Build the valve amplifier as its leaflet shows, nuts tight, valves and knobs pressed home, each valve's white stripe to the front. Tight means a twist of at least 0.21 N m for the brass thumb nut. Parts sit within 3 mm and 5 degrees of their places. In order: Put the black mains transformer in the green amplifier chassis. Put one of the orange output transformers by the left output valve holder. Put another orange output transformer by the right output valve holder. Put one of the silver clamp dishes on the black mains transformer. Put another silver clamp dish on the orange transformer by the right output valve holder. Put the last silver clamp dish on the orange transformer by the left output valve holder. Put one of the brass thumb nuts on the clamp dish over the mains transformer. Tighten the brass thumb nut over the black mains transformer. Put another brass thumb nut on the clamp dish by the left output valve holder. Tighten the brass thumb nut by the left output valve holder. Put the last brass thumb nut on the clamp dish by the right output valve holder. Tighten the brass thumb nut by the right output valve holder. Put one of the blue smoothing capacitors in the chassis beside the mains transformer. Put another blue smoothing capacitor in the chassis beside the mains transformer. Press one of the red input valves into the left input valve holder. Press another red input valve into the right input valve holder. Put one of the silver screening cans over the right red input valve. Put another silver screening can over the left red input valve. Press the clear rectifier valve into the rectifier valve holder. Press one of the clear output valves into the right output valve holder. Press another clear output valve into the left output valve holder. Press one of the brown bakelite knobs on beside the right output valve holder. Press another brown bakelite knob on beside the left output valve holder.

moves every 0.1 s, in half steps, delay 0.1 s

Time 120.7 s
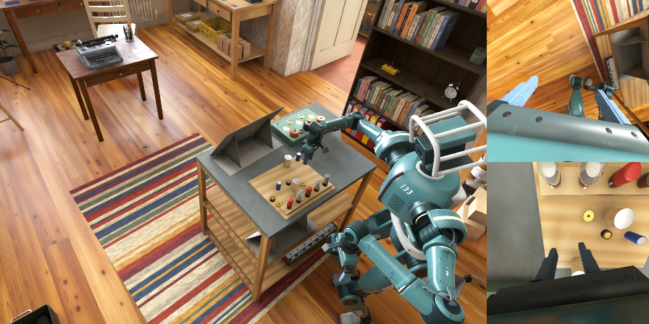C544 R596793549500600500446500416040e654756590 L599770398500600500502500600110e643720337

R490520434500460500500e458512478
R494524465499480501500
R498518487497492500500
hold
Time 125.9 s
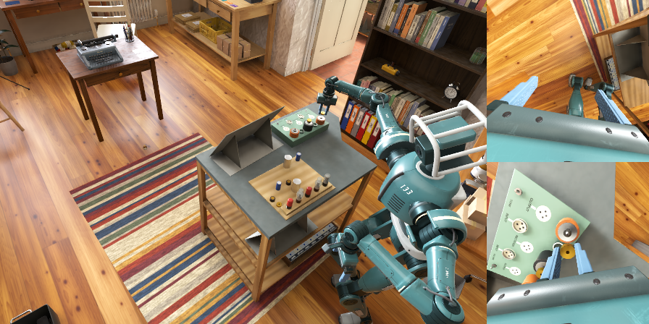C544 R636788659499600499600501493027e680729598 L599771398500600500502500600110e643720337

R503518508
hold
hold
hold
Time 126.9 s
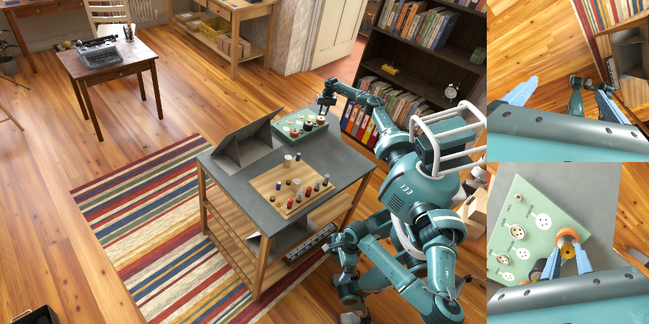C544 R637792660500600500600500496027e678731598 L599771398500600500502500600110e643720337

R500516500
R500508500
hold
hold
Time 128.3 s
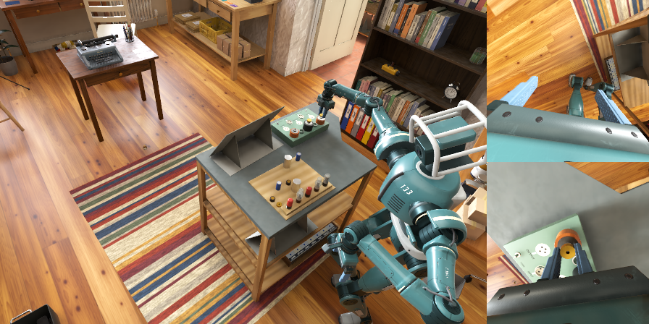C544 R637794660500600500538500407026e678731598 L599771398500600500502500600110e643720337

R500502500500608500500
R500502500499608499500
R500502500499608499500
R499502499500608500500
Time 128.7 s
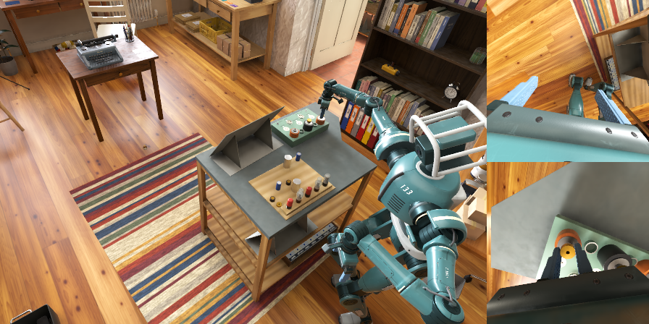C544 R637795660500600500459500409026e678732598 L599771398500600500502500600110e643720337

R500502500500608500500
R500502500500608500500
R500502500500608500500
R499502499500608500500
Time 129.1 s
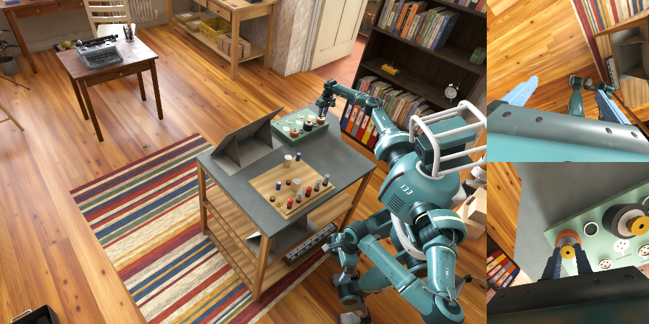C544 R637795660500600501406501467025e678731598 L599771398500600500502500600110e643720337

R499502499499608499500
R499502499497608500500
R499502499499608501500
R500502500500606500500
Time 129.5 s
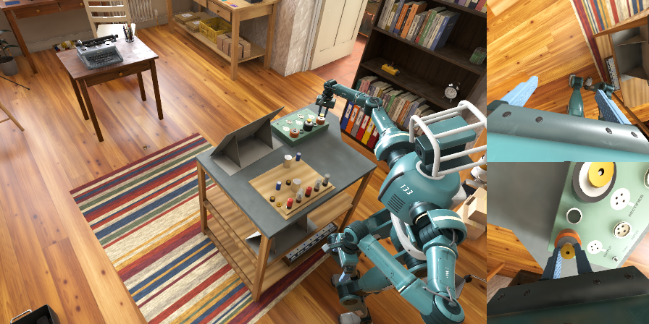C544 R637795660500600500411500546025e678731598 L599771398500600500502500600110e643720337

R499502499499608499500
R499502499499608501500
R499502499499608501500
R500502500497608500500
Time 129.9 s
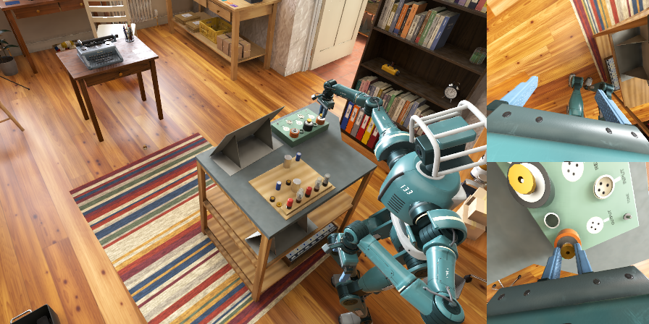C544 R637795660500600501472499596025e678731598 L599771398500600500502500600110e643720337

R499502499499608499500
R499502499499594499510
R499502499499518501508
R500500500500438500500
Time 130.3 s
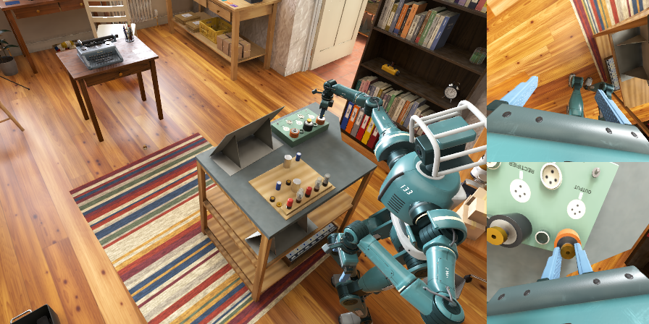C544 R637795660501600500547499589030e678731598 L599771398500600500502500600110e643720337

R501498501500400500500
R500500500500392500500
R500500500501392501500
R501498501501392501500
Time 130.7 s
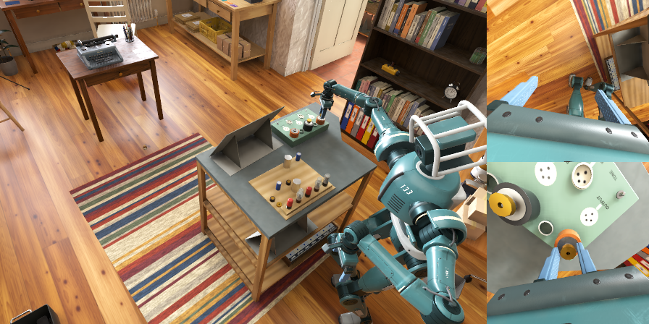C544 R636795660500600500477500597033e678731598 L599771398500600500502500600110e643720337

R501500501500392500500
R500502500500392500500
R500500500500392500500
R500498500501394501500
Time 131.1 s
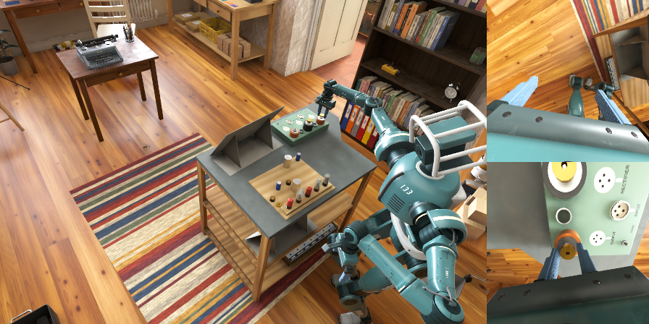C544 R637795660500600500419500559033e678732598 L599771398500600500502500600110e643720337

R499500499501394501500
R500500500500392500500
R500500500500392500500
R500502500501392501500
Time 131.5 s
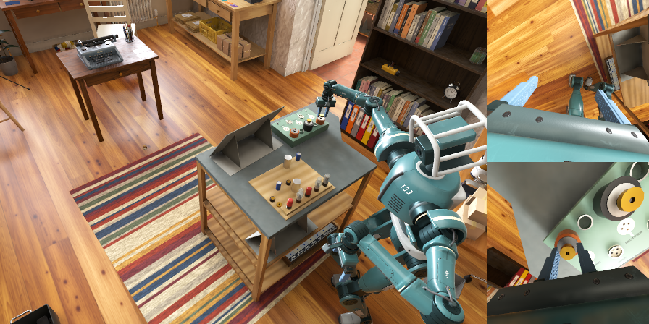C544 R637795660500600500402500483033e678731598 L599771398500600500502500600110e643720337

R501500501501392501500
R500500500500394500500
R500500500500394500500
R500500500500392500500
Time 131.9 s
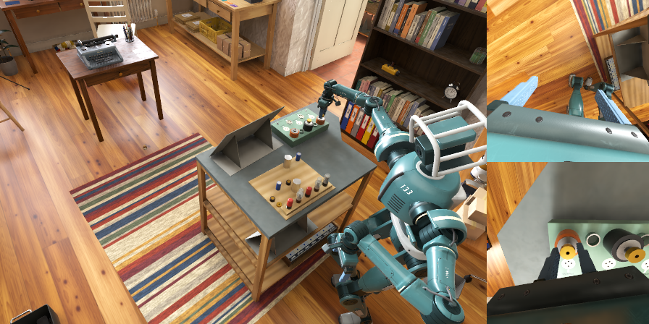C544 R637795660500600500444500417033e678731598 L599771398500600500502500600110e643720337

R500500500501392501500
R500500500501392501500
R501500501500392500500
R500500500500392500500
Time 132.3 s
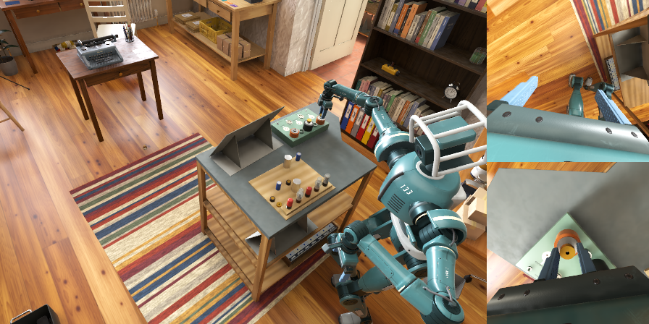C544 R637795660500600501522501402033e678731598 L599771398500600500502500600110e643720337

R499500499500394500500
R500500500500394500500
R500500500500392500500
R500500500500392500500
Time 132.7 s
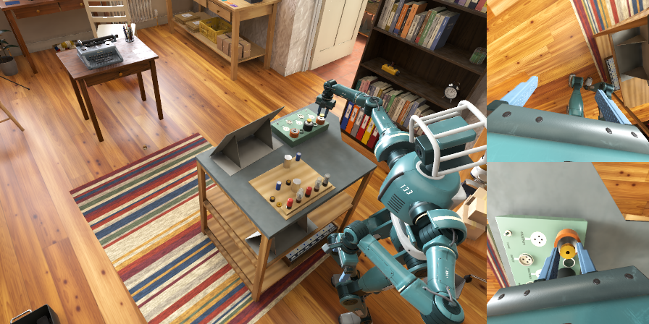C544 R637795660500600500590500457033e678731598 L599771398500600500502500600110e643720337

R500500500501392501500
R500500500501400501500
R501500501500438500500
R500500500500478500500
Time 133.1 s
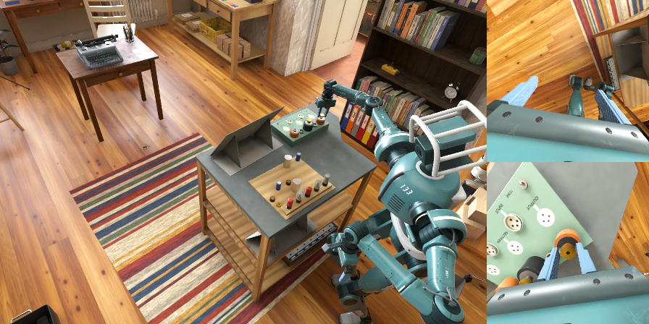C544 R637795660500600501597500524033e678731598 L599771398500600500502500600110e643720337

hold
hold
R500500500500546500485
R500500500499590499500
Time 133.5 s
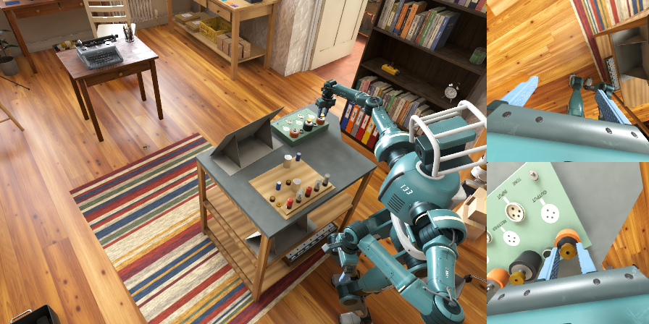C544 R637795660500600501594500534033e678731598 L599771398500600500502500600110e643720337

R500500500499606499500
R500500500500608500500
R500500500500608500500
R500500500500608500500
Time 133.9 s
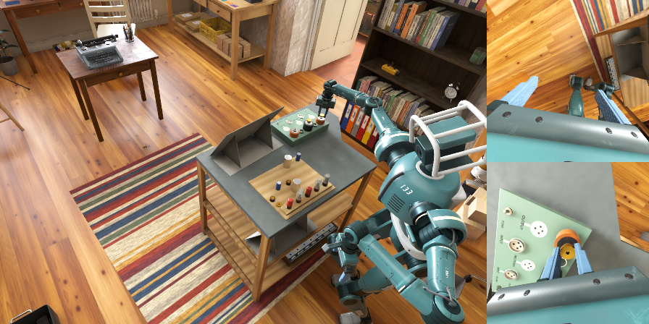C544 R637795660500600500588500453026e678731598 L599771398500600500502500600110e643720337

R500500500500608500500
R500500500500608500500
R500500500499608499500
R500500500499608499500
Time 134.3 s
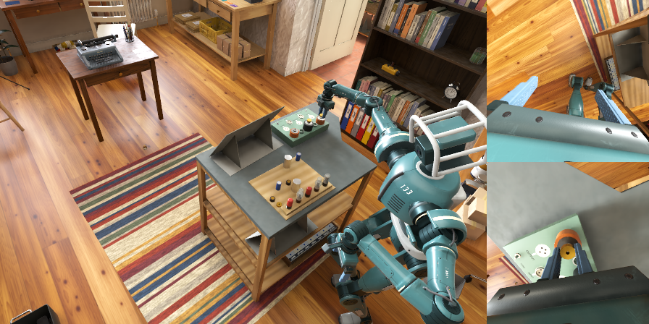C544 R637795660500600501536501407026e678731598 L599771398500600500502500600110e643720337

R500500500500608500500
R500500500500606500500
R500500500500606500500
R500500500500608500500
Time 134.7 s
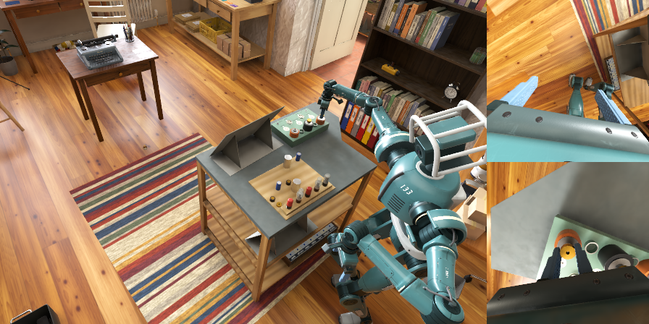C544 R637795661500600500449501414026e678731598 L599771398500600500502500600110e643720337

R501500499499608499500
R501500499499608499500
R499500499500608500500
R499500499500608500500
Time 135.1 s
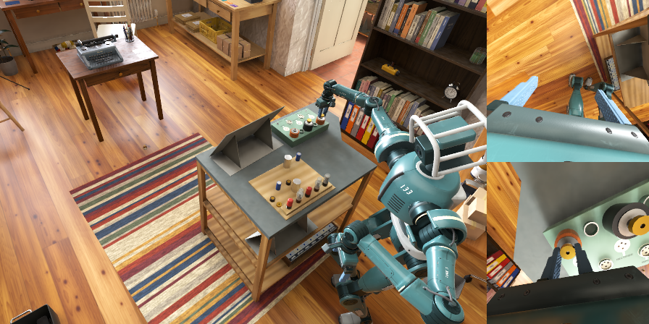C544 R637795661501600500405501468026e678731598 L599771398500600500502500600110e643720337

R499500499500608500500
R499500499499608501500
R499500499499608501500
R499500499499608499500
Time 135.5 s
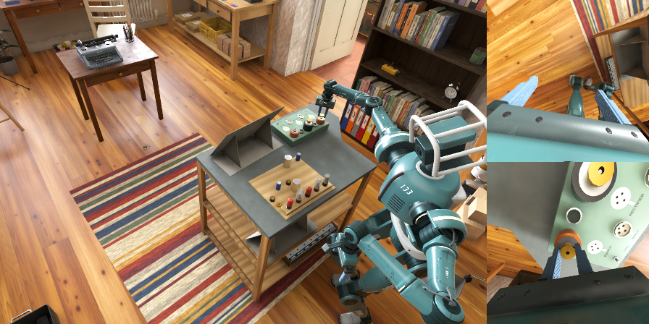C544 R637795661500600501417500555026e678731598 L599770398500600500502500600110e643720337

R499500499499606499500
R499500499499608501500
R499500499499608501500
R499500499500608500500
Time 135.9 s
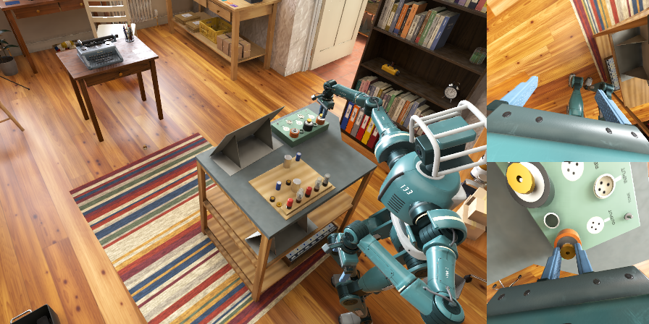C544 R637795660500600500482500598026e678731598 L599770398500600500502500600110e643720337

R499500499500608500500
R499500499499592501510
R499500499500518500507
R500500500500438500500
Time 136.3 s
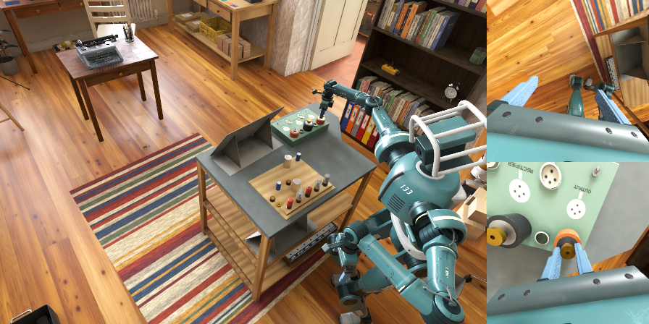C544 R637795660500600501547499588027e678730598 L599770398500600500502500600110e643720337

R501500501500400500500
R500500500500392500500
R500500500500392500500
R500500500500392500500
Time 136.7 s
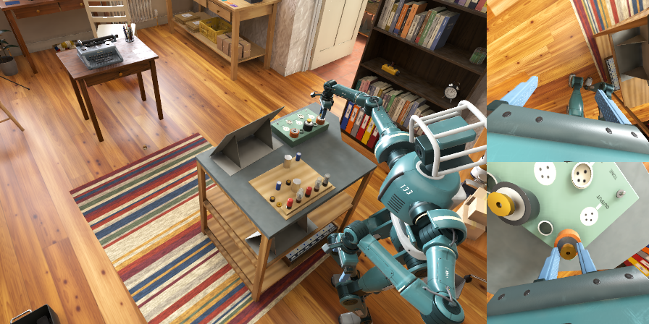C544 R637795660500600500488500599033e678731598 L599771398500600500502500600110e643720337

R500500500500392500500
R500500500501392501500
R500500500501394501500
R500500500500394500500
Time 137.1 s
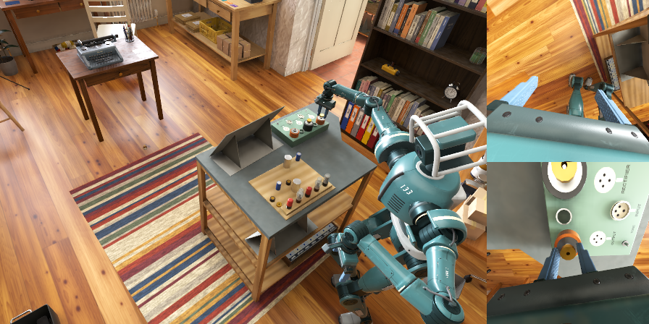C544 R637795660500600501414500551033e678730598 L599771398500600500502500600110e643720337

R499500501500392500500
R500500503500392500500
R500500500500392500500
R500500500501392501500
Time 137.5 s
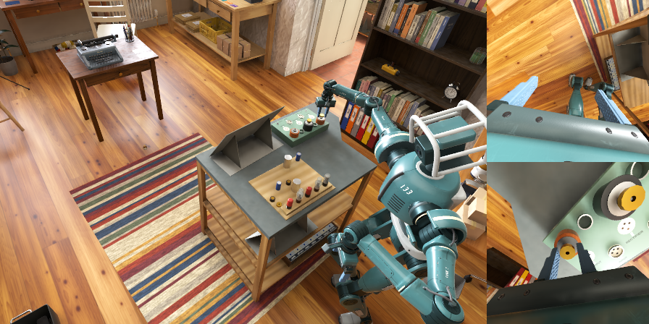C544 R637795661501600500401501483033e677731598 L599771398500600500502500600110e643720337

R500500500501392501500
R500500500500394500500
R500500500500394500500
R500500500500392500500
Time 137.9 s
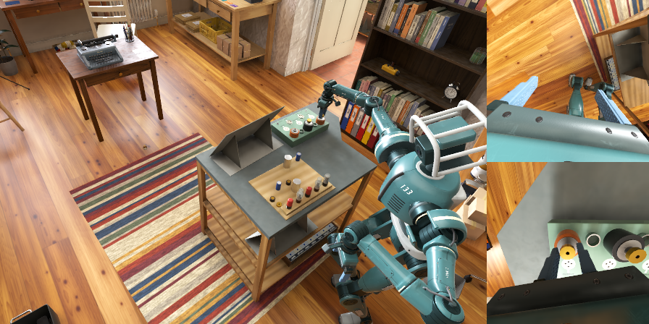C544 R637795660500600500452500412033e678731598 L599771398500600500502500600110e643720337

R500500500500392500500
R500500500500392500500
R500500500501392501500
R500500500501394501500
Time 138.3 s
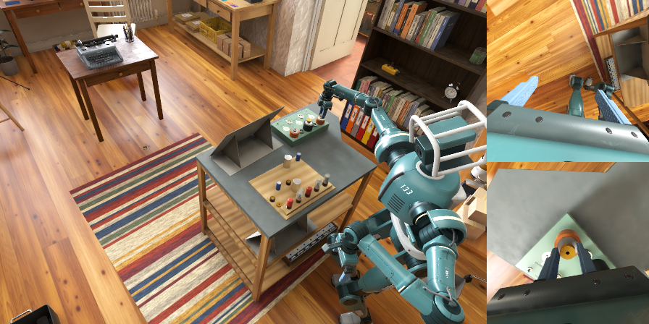C544 R637795660501600500531500405033e678731598 L599771398500600500502500600110e643720337

R500500500500394500500
R500500500500392500500
R500500500500392500500
R500500500500392500500
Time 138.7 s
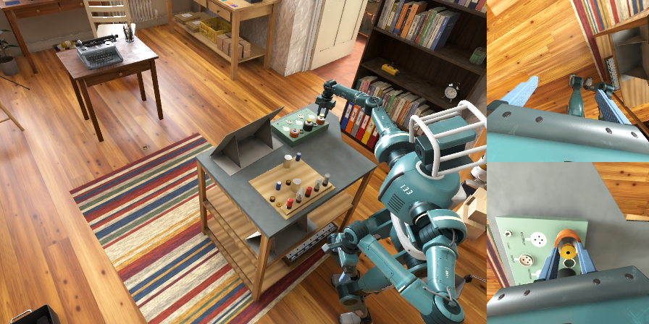C544 R637795660500600500585500448033e678731598 L599771398500600500502500600110e643720337

R500500500500392500500
R501500499500400500500
R501500499500438500500
R500500500500478500500
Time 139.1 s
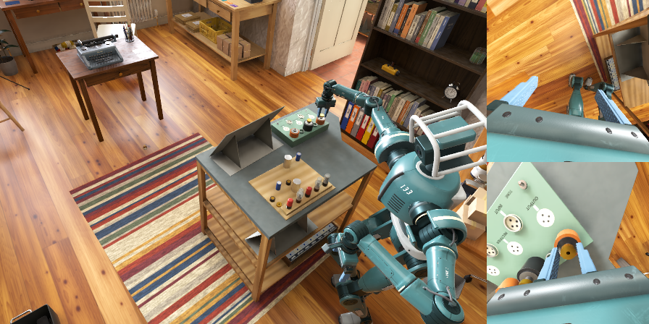C544 R637795660500600500596500530033e678731598 L599771398500600500502500600110e643720337

hold
hold
R500500500500546500485
R500500500500590500500
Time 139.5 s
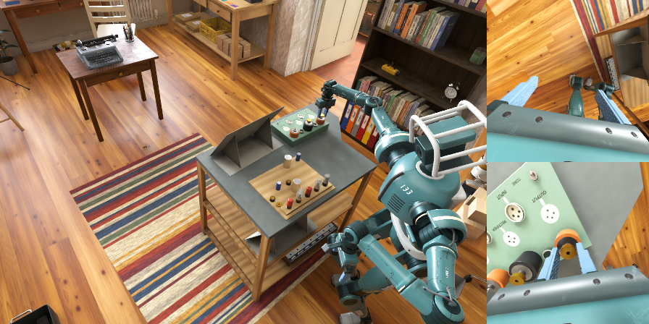C544 R637795660500600500594500533033e678731598 L599771398500600500502500600110e643720337

R500500500500606500500
R500500500500608500500
R500500500500608500500
R500500500500608500500
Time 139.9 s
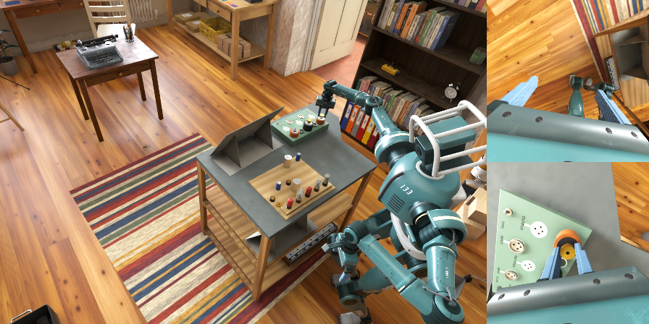C544 R637795660500600501588500453027e678730598 L599771398500600500502500600110e643720337

R500500500497608500500
R499500499497608500500
R500500500500608500500
R500500500500608500500
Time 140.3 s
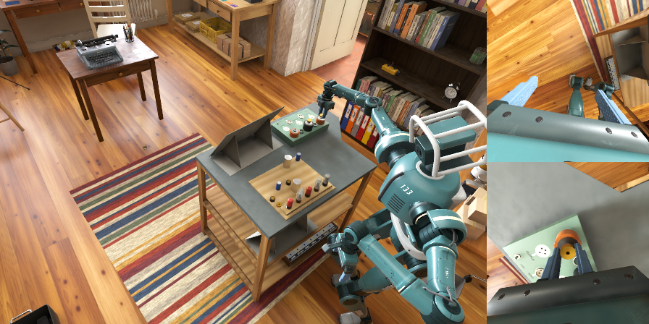C544 R637795660500600500526500404027e678731598 L599771398500600500502500600110e643720337

R500500500499608499500
R500500500499606499500
R499502499500606500500
R499502499500608500500
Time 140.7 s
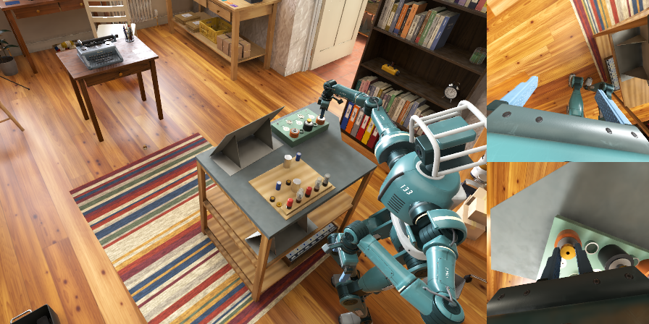C544 R637795660501600500458500409027e677731598 L599771398500600500502500600110e643720337

R500502500500608500500
R500502500499608499500
R500502500499608499500
R499502499500608500500
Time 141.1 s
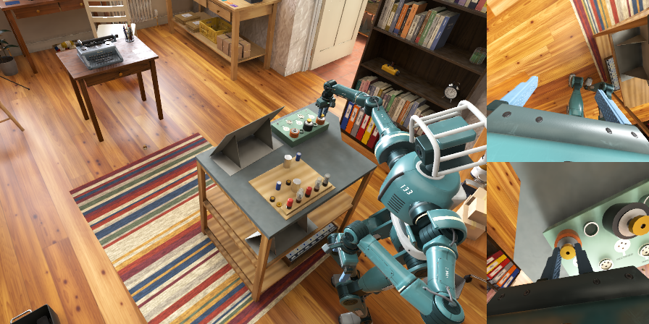C544 R637795660500600500405501468027e677731598 L599771398500600500502500600110e643720337

R499502499500608500500
R499502499500608500500
R500502500500608500500
R500502500497606500500
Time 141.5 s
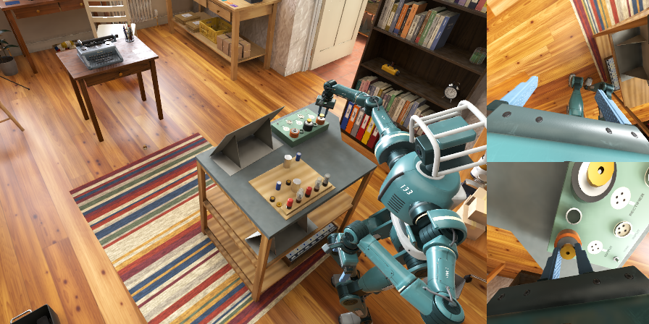C544 R637795660500600501412500547027e678730598 L599771398500600500502500600110e643720337

R499502499497606500500
R499502499500608500500
R499502499500608500500
R500502500499608499500
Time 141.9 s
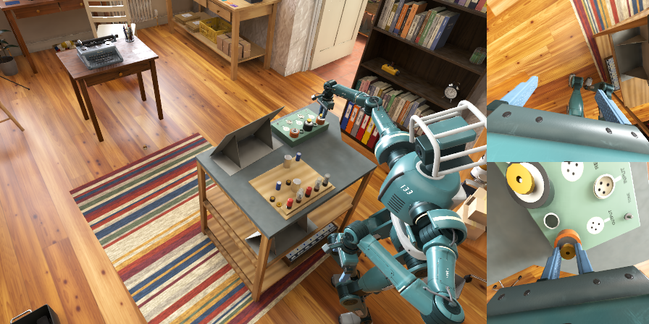C544 R637795660500600501483499598027e678730598 L599770398500600500502500600110e643720337

R500502500499608499500
R499502499500594500510
R499502499499518501507
R500500500500438500500
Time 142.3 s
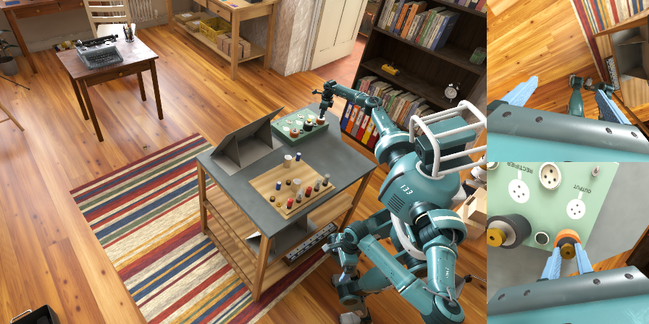C544 R637796660501600501547499588029e678730598 L599771398500600500502500600110e643720337

R501498501500400500500
R500498500500392500500
R500500500501392501500
R500502500501392501500
